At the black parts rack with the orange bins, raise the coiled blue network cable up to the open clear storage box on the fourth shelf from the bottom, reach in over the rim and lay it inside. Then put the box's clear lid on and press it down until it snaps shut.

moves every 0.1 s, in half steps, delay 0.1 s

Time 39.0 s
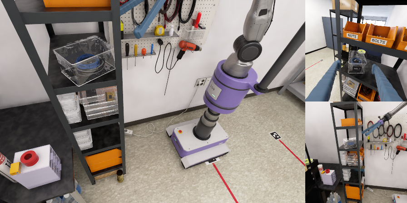C546 R478585447434550443435500576176e641479496

hold
hold
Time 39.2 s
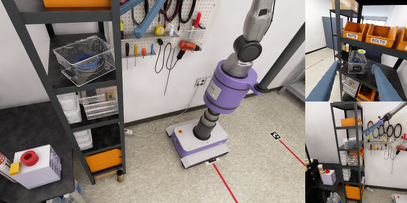C546 R478585447434550443435500576176e641479496

hold
hold
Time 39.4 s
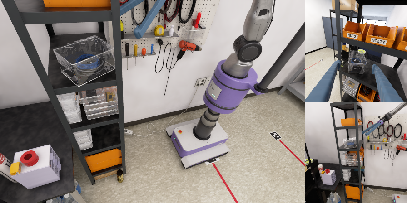C546 R478585447434550443435500576176e641479496

hold
hold
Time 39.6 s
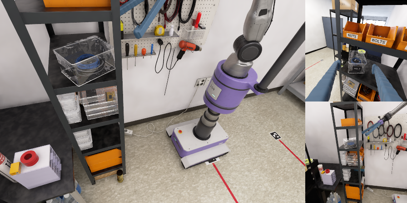C546 R478585447434550443435500576176e641479496

hold
hold
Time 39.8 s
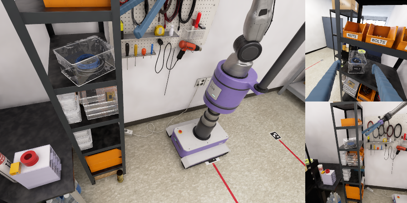C546 R478585447434550443435500576176e641479496

done
